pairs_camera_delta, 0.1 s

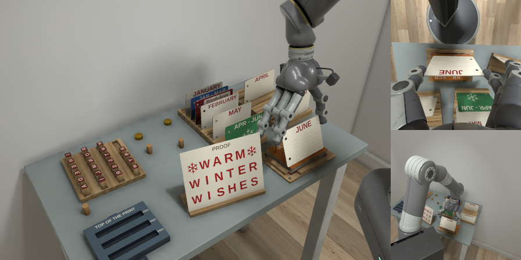R 270 -13 968, 10 92 39, -84 29 -46, 133, tips 0 -81 176, 30 112 166, 0 75 178, -30 112 167. Base. Camera 692, -2 -80 -60

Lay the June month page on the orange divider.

position x=-12 y=+1 z=+21 rotation rx=+0.8 ry=+1.3 rz=+0.0 grip=-15 thumb thumb_x=+0 thumb_y=+4 thumb_z=+1 index index_x=+0 index_y=+0 index_z=+0 middle middle_x=+0 middle_y=-6 middle_z=+1 ring ring_x=+0 ring_y=+0 ring_z=+0 | base forward=+0 left=+0 turn_left=+0.0
